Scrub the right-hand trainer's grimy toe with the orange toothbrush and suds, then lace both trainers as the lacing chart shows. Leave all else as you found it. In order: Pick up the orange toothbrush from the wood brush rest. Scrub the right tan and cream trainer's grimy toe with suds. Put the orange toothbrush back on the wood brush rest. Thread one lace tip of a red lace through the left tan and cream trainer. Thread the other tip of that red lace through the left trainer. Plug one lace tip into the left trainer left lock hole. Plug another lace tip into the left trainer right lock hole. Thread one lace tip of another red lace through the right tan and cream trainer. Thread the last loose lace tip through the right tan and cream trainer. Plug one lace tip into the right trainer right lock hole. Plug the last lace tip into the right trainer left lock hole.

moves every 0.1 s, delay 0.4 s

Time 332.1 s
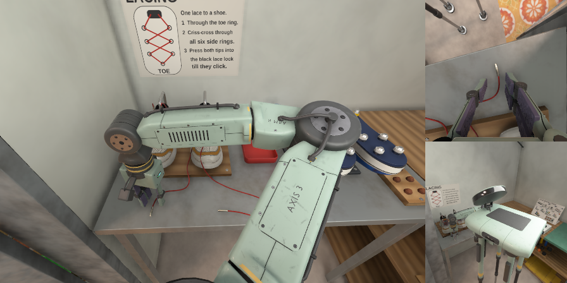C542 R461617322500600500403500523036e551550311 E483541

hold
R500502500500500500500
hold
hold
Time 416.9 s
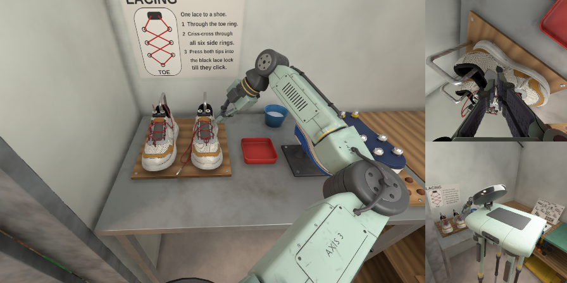C542 R511592389445582519541546421005e571570296 E483541

R502498486493536484500e486473504
R503498484495538484500e489489508
R504501480497539486500e490488505
R506506469496539494500e503499496
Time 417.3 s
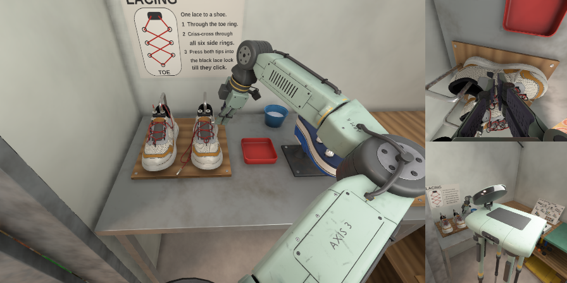C542 R512592385474595519508522403005e569552294 E483541

R508512457495538503500e517512485
R511517450494537508500e524514475
R511519448492534509500e524509468
R509518450493527508500e522508467
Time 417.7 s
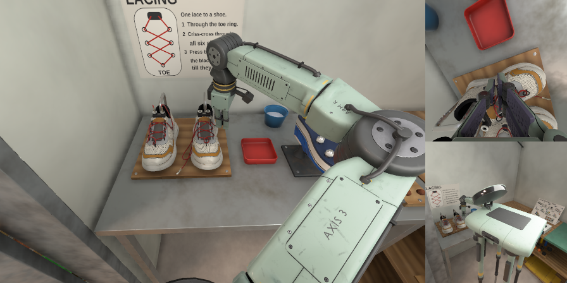C542 R513591378506598518460518410005e564543296 E483541

R509518452494521506500e520507466
R508517457496514504500e517506467
R508517460497509502500e515507468
R508517461498505501500e514508467
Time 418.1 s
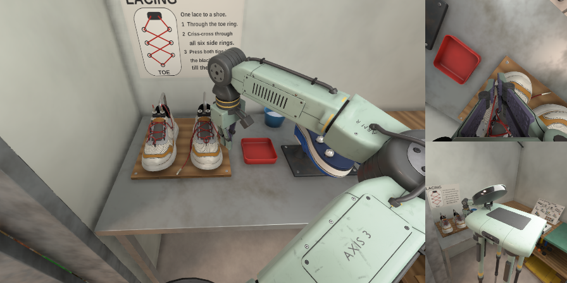C542 R517597358506600507419509442005e573547286 E483541

R508517462499503501500e513509466
R507517462499503501500e511509466
R507517461e510509463
R508516462499502500500
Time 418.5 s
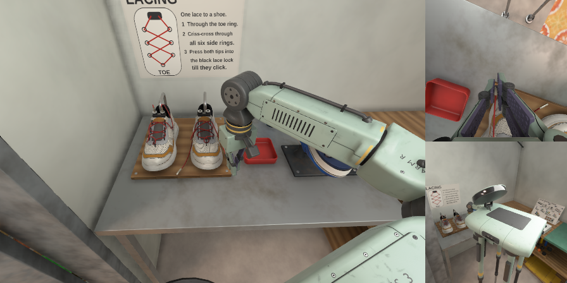C542 R521605339501600501407501463005e581550271 E483541

R507515467500503500500
R500512493500506500500
R492508521499508500500
R490509529499507500500
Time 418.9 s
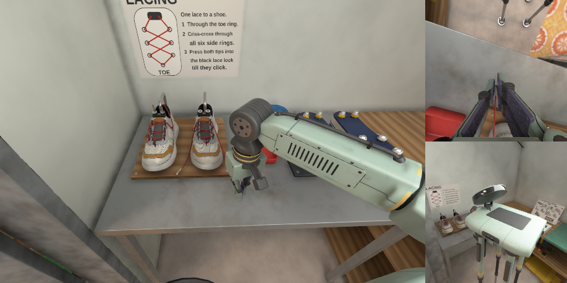C542 R524612323500600500406500467005e585554256 E483541

R493511522500505500500e496498524
R497507511501503500500e498499511
hold
hold
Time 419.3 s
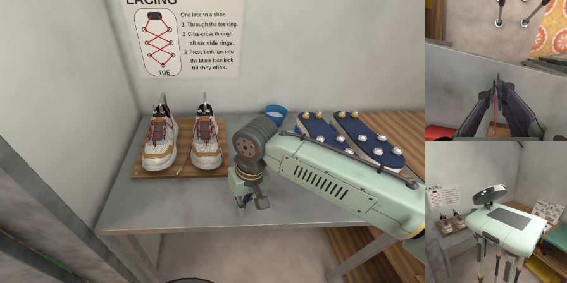C542 R524617319500600500403500474005e586556253 E483541

hold
R499500500500500500510
R499500500500500500506
R500500500
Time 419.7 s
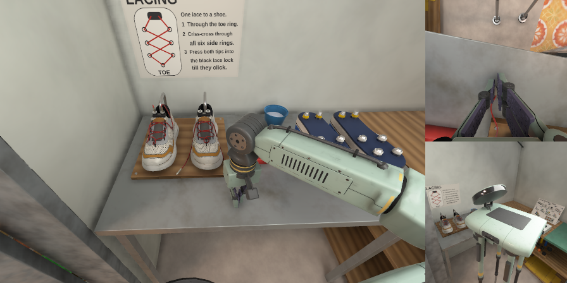C542 R523621325500600500402500479005e585556260 E483541

hold
R500498502500500500524
R498492509
R496488519
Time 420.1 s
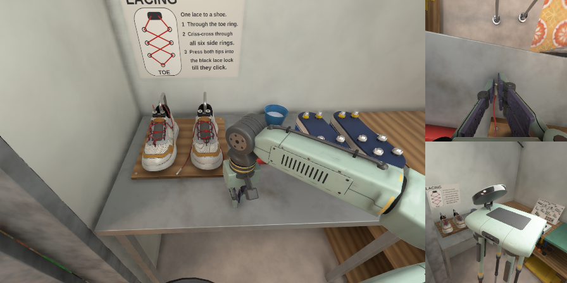C542 R522621325500600500402500479010e585556260 E483541

R493494531
R491501536e490500534
R494503525e492499523
R498501509
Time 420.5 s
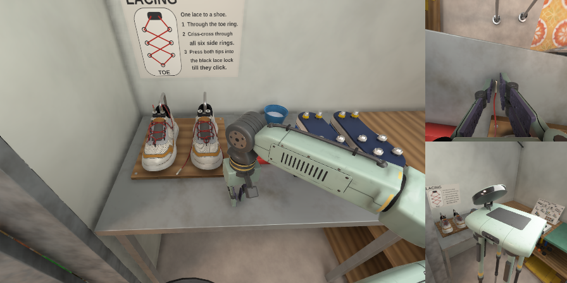C542 R522619326500600500402500479017e585556261 E483541

hold
hold
R503506499500505500482
R506511498500510500500
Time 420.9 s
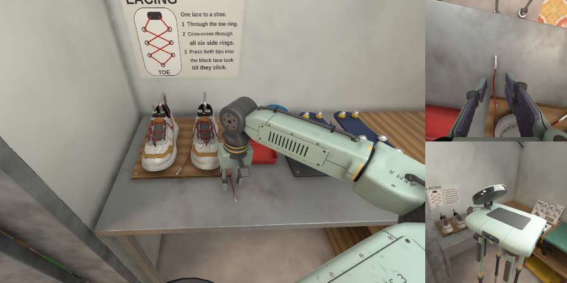C542 R519618338500600499402500479036e581555273 E483541

R505512498501508500500
R502510499501503500468
R499506499
hold
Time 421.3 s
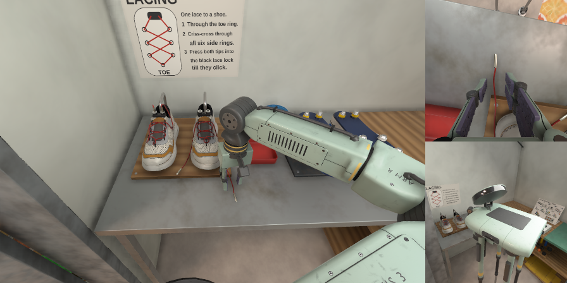C542 R520619339500600500402500482036e581555273 E483541

hold
hold
hold
R501483503
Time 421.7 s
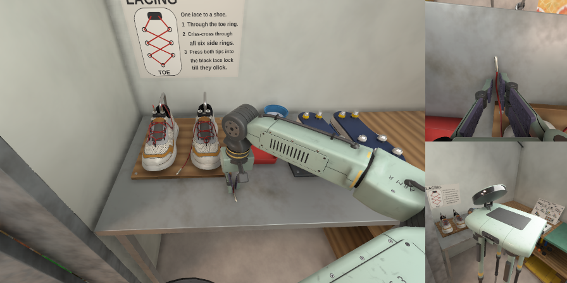C542 R521623338500600500401500489009e582557272 E483541

R501465505e495482500
R498456508500502500500e492477504
R495456513499504500500e490478510
R490456522499507500500e484477520
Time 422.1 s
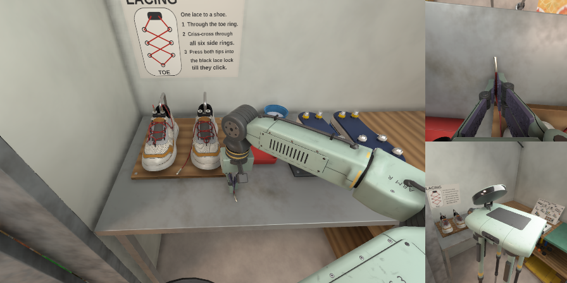C542 R521623338500600500401500489003e582557272 E483541

R486457529500510500500e479475525
R483458533500512500500e476476528
R482459534500513500500e476486532
R483460535501513500500e475493534
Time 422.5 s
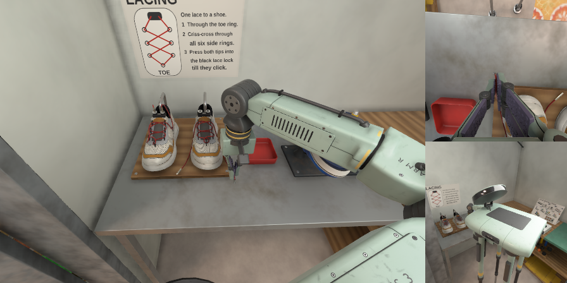C542 R520606342500600500400500492003e579549273 E483541

R483461536501513500500
R484467538500511500500
R484474542501509500500
R486485544501506499500
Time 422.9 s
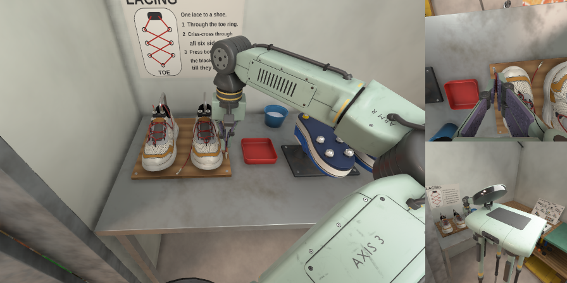C542 R513588355500600499400500509003e570540286 E483541

R489495543501503499500e466499528
R490500543e466502527
R492503541e467505526
R495504530
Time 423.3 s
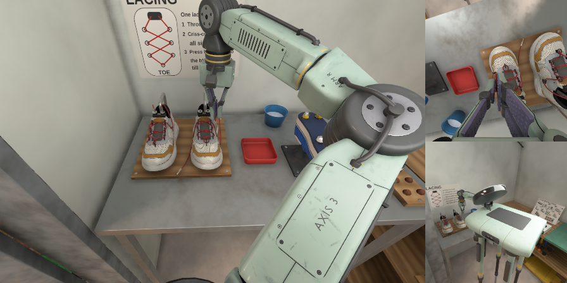C542 R506573371499600499403499525003e556536300 E483541

R498505520
R500505515
R501505514
R500503509
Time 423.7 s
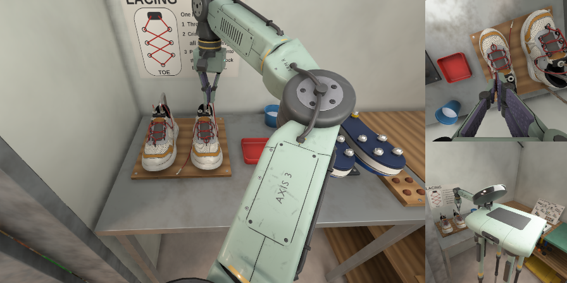C542 R502572389500600499404500528003e541537312 E483541

hold
hold
hold
hold
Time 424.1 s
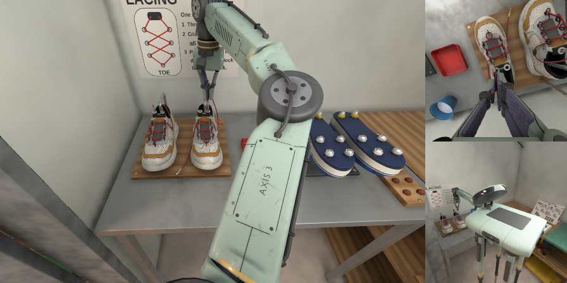C542 R501573397500600500404500527003e534539317 E483541

hold
hold
hold
hold
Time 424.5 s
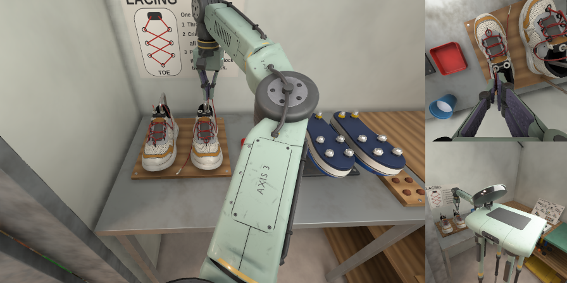C542 R501574397500600500404500527003e534539317 E483541

hold
hold
hold
hold
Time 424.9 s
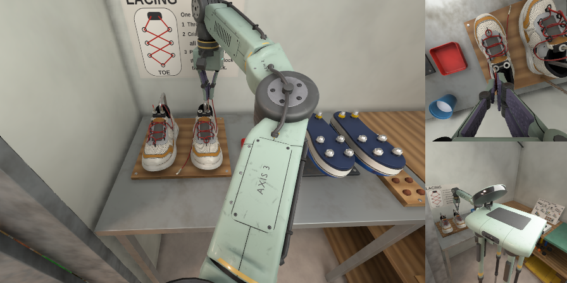C542 R501574397500600500404500527003e534539317 E483541

hold
hold
R500501500
R499501501
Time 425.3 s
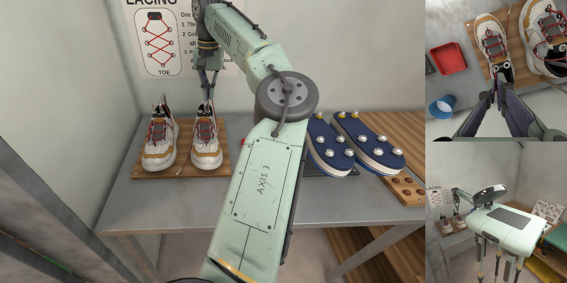C542 R501574397500600500404500527003e534539317 E483541

R499502502
hold
R499502501
R499502501
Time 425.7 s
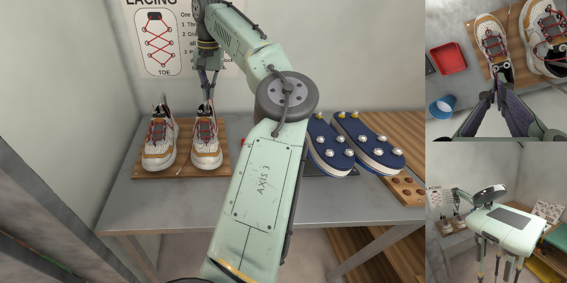C542 R501574397500600500404500527003e534540317 E483541

R499503501
R500503501
R500503500
R500504500
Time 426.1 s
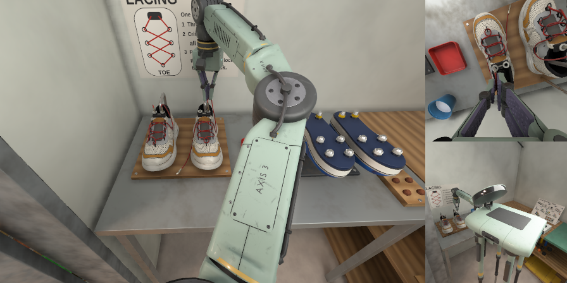C542 R501574398500600500404500527003e533540318 E483541

R501504499
R501503499
R500503499
R500503499
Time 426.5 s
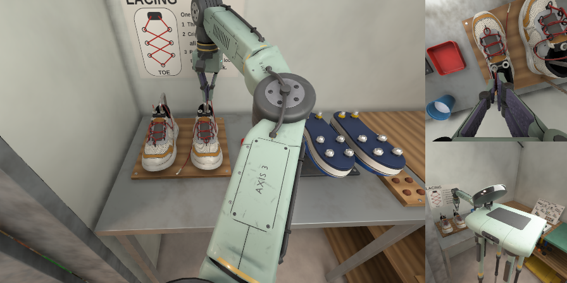C542 R500576398500600500404500527003e534541318 E483541

R500502499
hold
hold
hold
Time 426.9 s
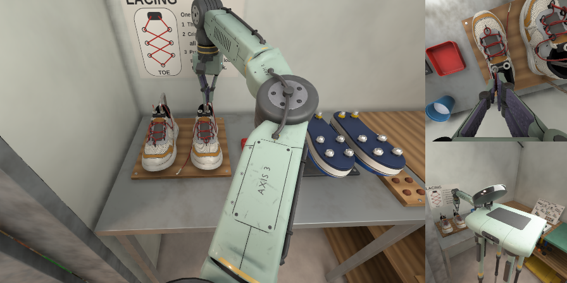C542 R501577398500600500404500527003e535541318 E483541

R500500500500500500511
hold
hold
hold
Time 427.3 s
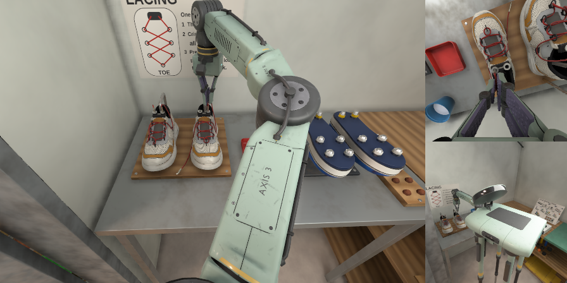C542 R501578397500600500404500527003e535542318 E483541

hold
hold
R500500498
R499501495
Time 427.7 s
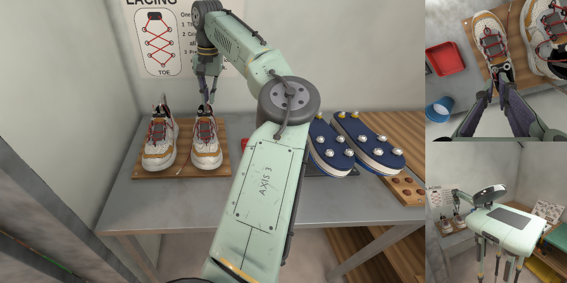C542 R501578397500600500404500527014e535542318 E483541

R499501493
R499502492e507496495
R500501494
hold
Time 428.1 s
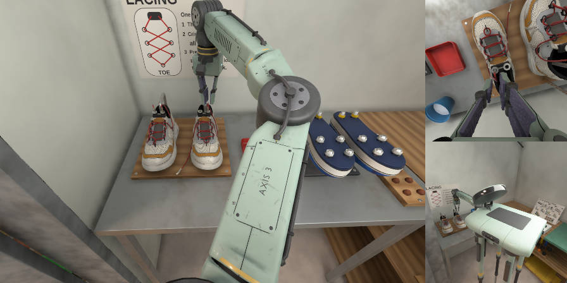C542 R501578397500600500404500527014e536542318 E483541

hold
hold
R500501500
R501501500500499500486
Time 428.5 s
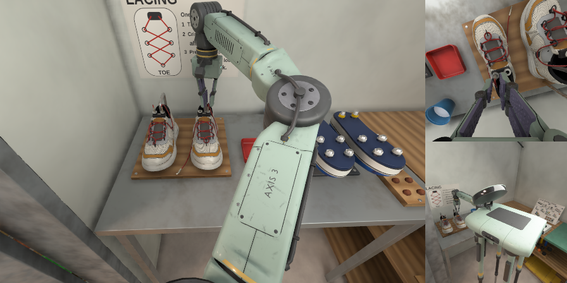C542 R500578394500600500404500527014e539540316 E483541

hold
hold
hold
hold
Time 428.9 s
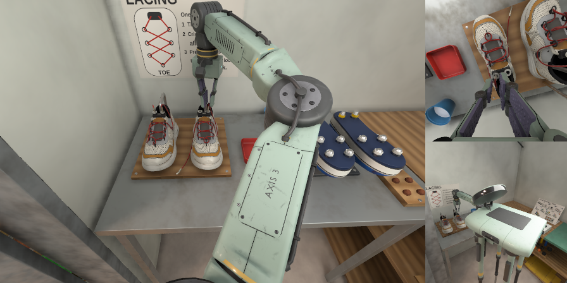C542 R500579394500600500404500527014e539541316 E483541

hold
hold
R499502500
R499505500
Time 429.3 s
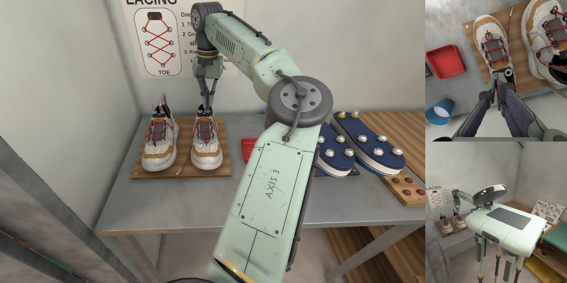C542 R501579394500600500404500527003e539541315 E483541

hold
hold
hold
R500509501
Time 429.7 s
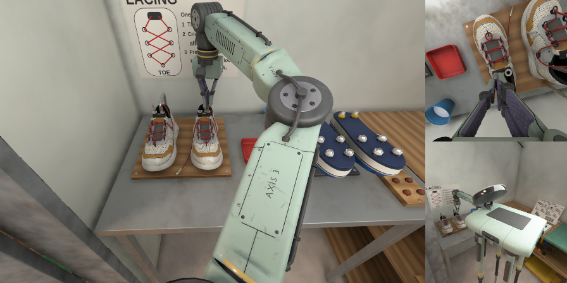C542 R500579394500600500404500527003e539541316 E483541

R500512501
R500513501
hold
hold
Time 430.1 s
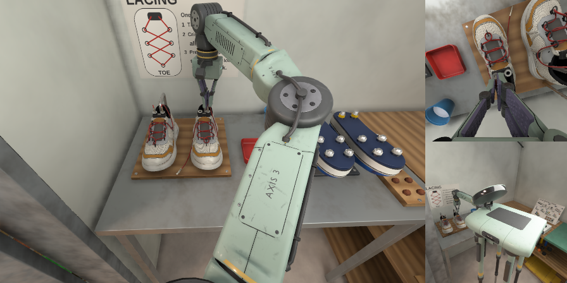C542 R500579394500600500404500527003e539541316 E483541

R500509502
R500506501
R500504501
R500501501
hold
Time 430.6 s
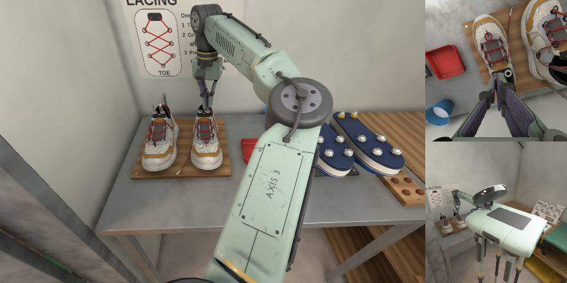C542 R500580394500600501404500527003e539542316 E483541

hold
R499501501500500500510
hold
hold
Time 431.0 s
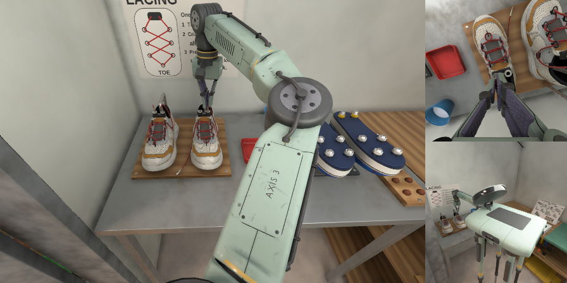C542 R500579394500600500404500527003e539541316 E483541

hold
R501499499500500500504
R500490499
R499477499500500500497
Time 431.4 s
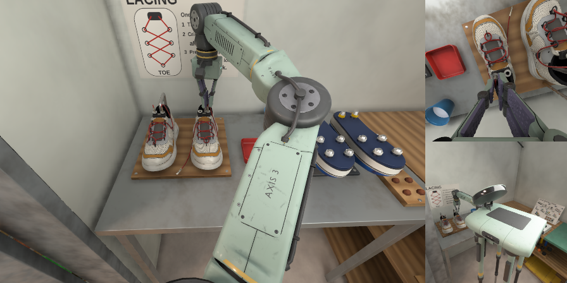C542 R500579394500600500404500527011e539541316 E483541

R490478488500496500500e498487494
R478491471500492500500e510489488
R469503459500488500500e518494486
R466509456500487500500e517498489
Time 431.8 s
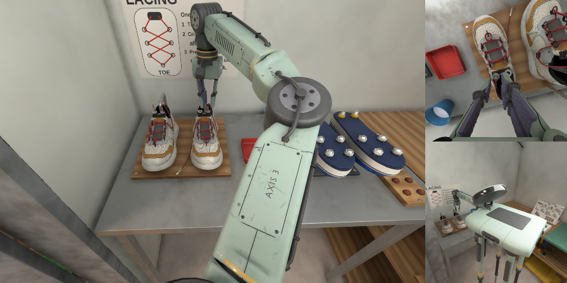C542 R500578394500600500404500527020e538541316 E483541

R465514456499487500500e513500492
R466518457499487501500e510503495
R474526467499490501500e509509499
R484536481499494501500e508515503
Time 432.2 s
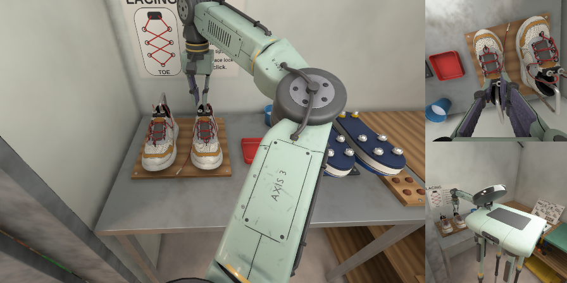C542 R492573384500600501401500516016e541536312 E483541

R493543494499497501500e507519505
R498545500e506521506
R500545502e506521506
R500545502e505521506
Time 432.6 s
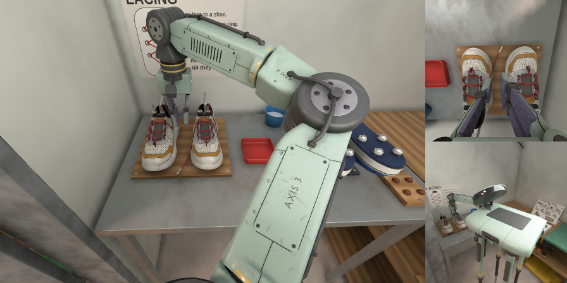C542 R479581367500600501400501499016e546538309 E483541

R500531501e503515504
R500514500e501506501
hold
hold
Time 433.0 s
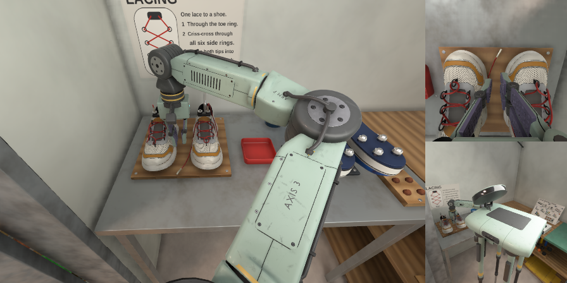C542 R477600365500600500400500496016e549546311 E483541

hold
hold
R502503495500510500497
R504507490500521500500
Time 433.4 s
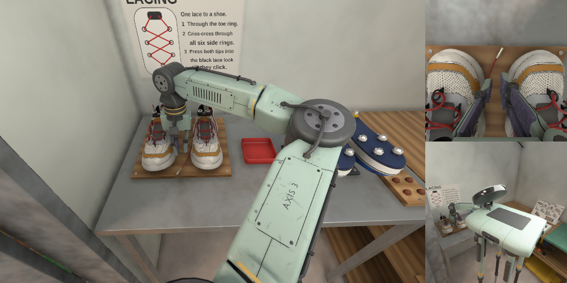C542 R477608366500600500400500496016e550549312 E483541

R505508488500525500500
R505510489500524500500e507495493
R504516493500517500500
R502522496499509500500
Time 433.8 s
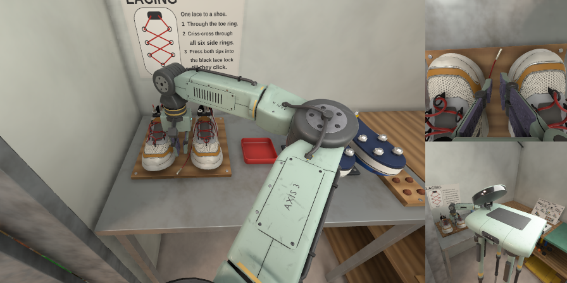C542 R477609364500600500400500506013e550549312 E483541

R501520498499504500500
R500512499500501500487
hold
R500502500
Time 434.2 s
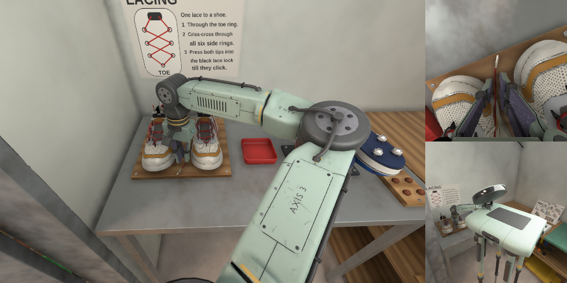C542 R479615361500600500406500535013e553549309 E483541

hold
hold
hold
hold
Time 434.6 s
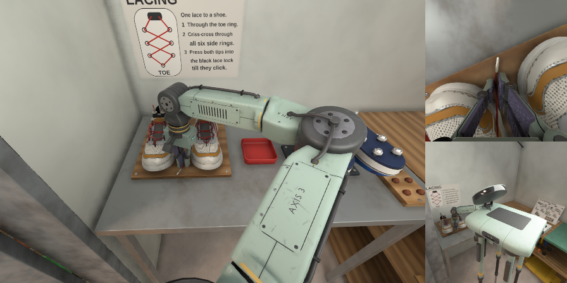C542 R479619360500600500407500537006e554551310 E483541

hold
R500482502
R500463503e497482495
R500454503e496486497
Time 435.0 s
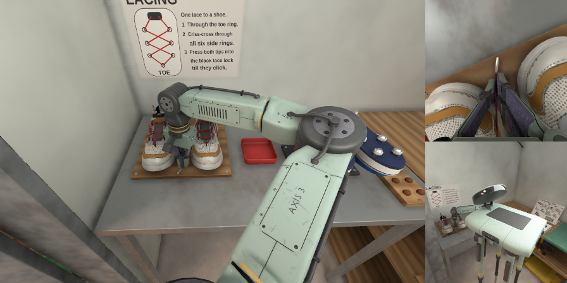C542 R479619360500600500407500537003e554551310 E483541

R500453503500499500500e496493500
R501455504500497500500e495493501
R503454505500492500500e493487500
R509455508500480499500e494488499
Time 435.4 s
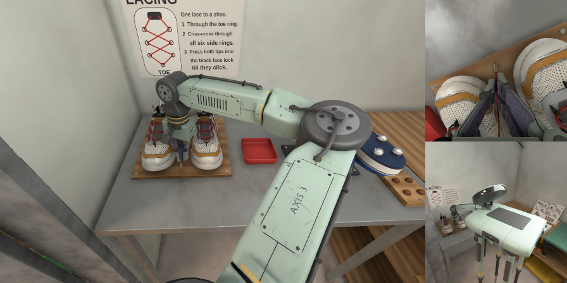C542 R479609361500600500407500537003e553548309 E483541

R514455512500467499500e494492501
R518460519500460500500e492491501
R519466527500460500500e488492505
R516478535500471499500e482497511
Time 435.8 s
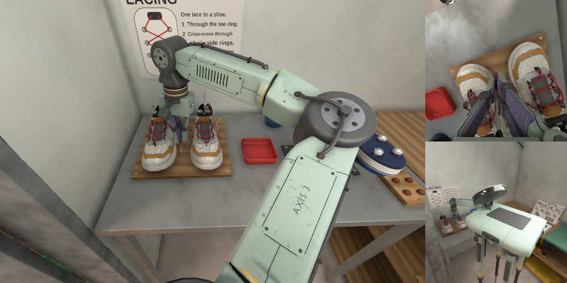C542 R480592362499600500405499532003e552544308 E483541

R511490541500484499500e476501517
R507499544501493499500e473502518
R506502544e471502518
R503503535
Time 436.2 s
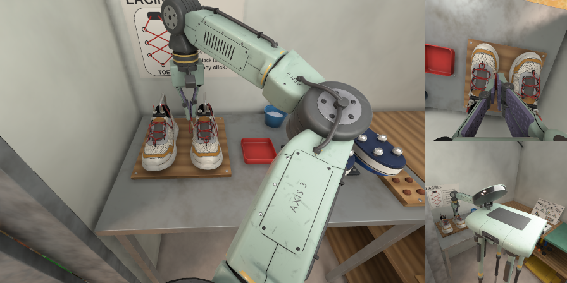C542 R488573372499600500403499474003e548540309 E483541

R501505523
R500505517
R500505515
R499503509
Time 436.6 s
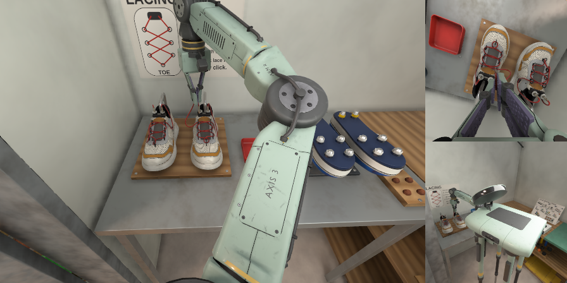C542 R491572390500600499406499465003e537541317 E483541

hold
hold
hold
hold
